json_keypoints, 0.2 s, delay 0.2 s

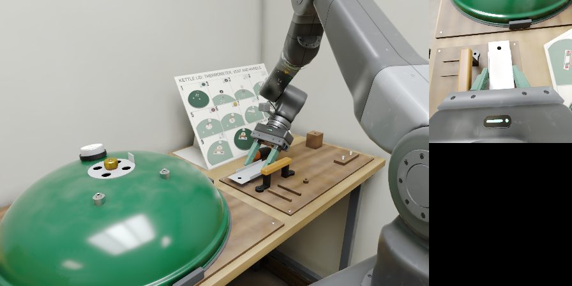R 596 -91 28, -19 66 -73, 96 28 0, 53. Camera -78 359 410, 84 -40 -36, -44 -90 -2
{"arm": {"points": [618.8, -169.4, 115.3, 560.7, -101.1, 27.7, 631.0, -80.6, 27.6]}}

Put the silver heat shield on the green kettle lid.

{"arm": {"points": [617.5, -155.4, 190.0, 564.0, -85.7, 102.3, 624.9, -67.9, 102.3]}}
